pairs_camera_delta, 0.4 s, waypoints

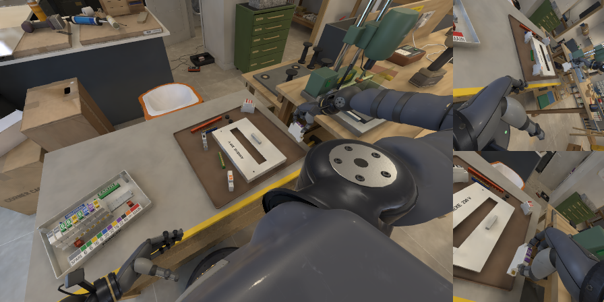R 313 -110 717, 0 61 79, -41 -72 56, 25, tips 15 19 124, 16 73 125, 7 44 63, -10 42 56, -22 41 52. L -133 271 448, 98 3 20, 16 46 -87, 96, tips 15 12 123, 21 -106 124, 4 -106 125, -13 -107 122, -28 -104 102. Base. Head -43 53. Camera 676, 0 -61 -80

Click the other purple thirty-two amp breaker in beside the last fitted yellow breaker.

R: position x=+0 y=+0 z=+0 rotation rx=+0.1 ry=+0.0 rz=+0.0 grip=-15 thumb thumb_x=+1 thumb_y=+14 thumb_z=-3 index index_x=+1 index_y=-15 index_z=-3 middle middle_x=+0 middle_y=+0 middle_z=+0 ring ring_x=+0 ring_y=+0 ring_z=+0 little little_x=+1 little_y=-1 little_z=+1 | L: position x=+0 y=+0 z=+0 | base forward=+0 left=+0 turn_left=+1.7 | head pan=+0.1 tilt=+0.0
